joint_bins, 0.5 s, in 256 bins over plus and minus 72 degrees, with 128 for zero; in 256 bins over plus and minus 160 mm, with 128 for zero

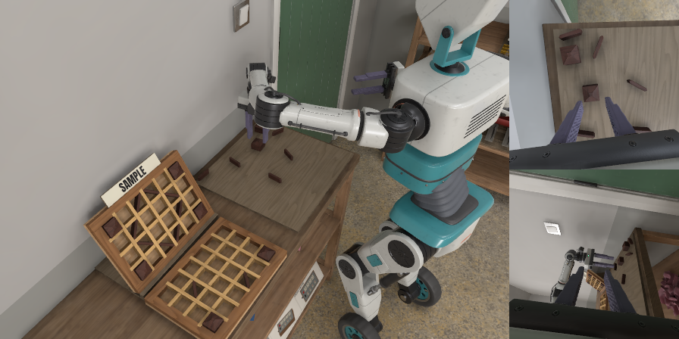R joints -5 46 -11 123 -61 35 -161, 420 -86 195, 42 91 0, 0 0 -100, 45. L joints 97 43 -108 81 -83 78 -29, 534 284 74, -1 0 -100, -90 -43 1, 49. Torso joints 328. Base. Camera -425 1073 1070, 57 -46 -68, -63 -78 0

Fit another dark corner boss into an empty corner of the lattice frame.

128 128 128 128 128 128 128 89 126 123 128 124 127 127 127 98 128 128 128 128
